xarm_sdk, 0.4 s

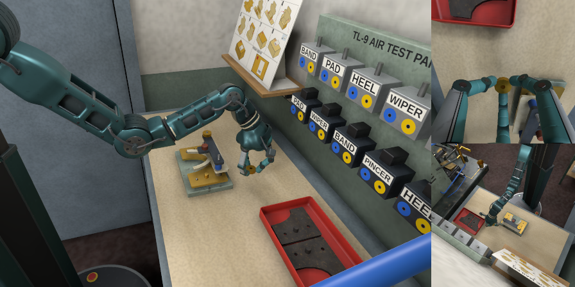R 589 181 108, 1 1 -100, -100 8 -1, 26, tips 0 -22 151, 19 11 151, -18 10 151. Base. Camera 519 -482 655, -5 82 -57, 100 7 1
arm.set_servo_cartesian([589.2, 180.8, 107.8, -179.6, 0.5, -94.8])
arm.set_gripper_position(150)
arm.move_thumb(0.0, -21.6, 151.4)
arm.move_index(18.9, 10.9, 151.1)
arm.move_middle(-17.9, 10.3, 151.3)
base.move(0.0, 0.0, 0.0)

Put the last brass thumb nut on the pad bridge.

arm.set_servo_cartesian([518.4, 206.0, 153.6, -180.1, 0.4, -81.0])
arm.set_gripper_position(64)
arm.move_thumb(0.0, -14.2, 148.2)
arm.move_index(7.9, 4.9, 146.2)
arm.move_middle(-7.6, 4.0, 146.8)
